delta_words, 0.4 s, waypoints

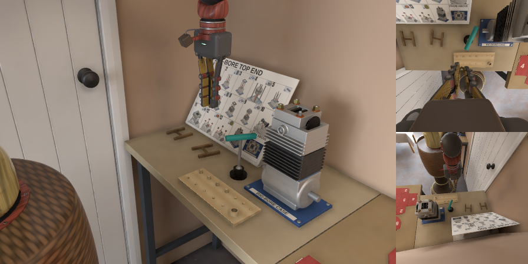R 36 306 825, 1 100 1, 62 1 -79, 11. Base. Camera 562, 0 44 90, 100 0 0

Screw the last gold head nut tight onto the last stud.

R right 47 up 51 near 27 ccw 47 close 4
